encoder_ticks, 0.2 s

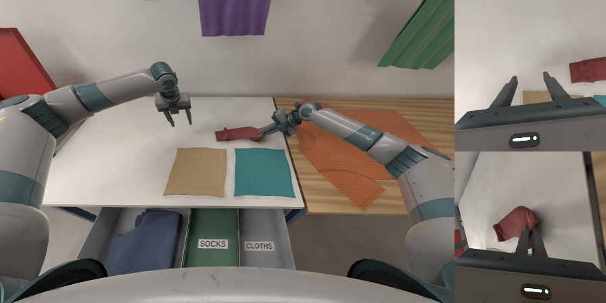R joints 60 45 -69 87 88 -52 59, 715 -184 210, 29 57 -77, -34 -69 -64, 8. L joints 82 38 -84 96 70 -86 69, 701 219 297, 25 5 -97, 18 -98 0, 71. Torso joints 695. Base. Head 0 51. Camera 132 0 794, 62 0 -79, 0 -100 0
2729,2557,1259,3043,3055,1458,2714,8,2981,2479,1090,3146,2840,1070,2833,71,695,0,0,2048,2049,2634

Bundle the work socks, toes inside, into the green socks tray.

2733,2551,1259,3041,3052,1455,2720,48,2981,2479,1090,3145,2840,1070,2833,71,695,0,0,2048,2049,2633
